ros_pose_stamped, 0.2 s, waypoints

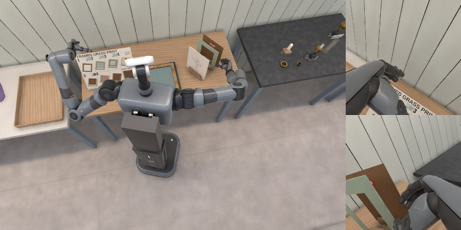R 621 -428 163, 49 72 -50, 84 -53 6, 29, tips 17 24 123, 26 69 125, 6 69 125, -15 69 121. L 351 488 470, 63 -40 -66, -41 -90 14, 96, tips 17 13 122, 29 -106 123, 6 -107 125, -18 -107 121. Base. Camera -449 -226 1529, 38 6 -92, 17 -99 0
right_pose: {position: {x: 0.6213, y: -0.4279, z: 0.1634}, orientation: {x: -0.751, y: -0.431, z: -0.450, w: 0.218}}
right_gripper: {position: 0.0285}
right_thumb: {thumb_x: 0.0166, thumb_y: 0.0241, thumb_z: 0.1234}
right_index: {index_x: 0.0255, index_y: 0.0688, index_z: 0.1247}
right_middle: {middle_x: 0.0056, middle_y: 0.0693, middle_z: 0.1246}
right_ring: {ring_x: -0.0146, ring_y: 0.0695, ring_z: 0.1208}
left_pose: {position: {x: 0.3511, y: 0.4883, z: 0.4702}, orientation: {x: 0.897, y: -0.168, z: 0.381, w: 0.150}}
left_gripper: {position: 0.0960}
left_thumb: {thumb_x: 0.0168, thumb_y: 0.0126, thumb_z: 0.1220}
left_index: {index_x: 0.0291, index_y: -0.1059, index_z: 0.1235}
left_middle: {middle_x: 0.0056, middle_y: -0.1069, middle_z: 0.1246}
left_ring: {ring_x: -0.0180, ring_y: -0.1070, ring_z: 0.1210}
base: {forward: 0.0000, left: 0.0000, turn_left: 0.000}

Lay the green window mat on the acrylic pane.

right_pose: {position: {x: 0.6429, y: -0.3916, z: 0.1410}, orientation: {x: -0.753, y: -0.429, z: -0.448, w: 0.220}}
right_gripper: {position: 0.0132}
right_thumb: {thumb_x: 0.0166, thumb_y: 0.0318, thumb_z: 0.1234}
right_index: {index_x: 0.0251, index_y: 0.0600, index_z: 0.1247}
right_middle: {middle_x: 0.0056, middle_y: 0.0604, middle_z: 0.1246}
right_ring: {ring_x: -0.0144, ring_y: 0.0618, ring_z: 0.1208}
left_pose: {position: {x: 0.3520, y: 0.4884, z: 0.4699}, orientation: {x: 0.897, y: -0.168, z: 0.381, w: 0.150}}
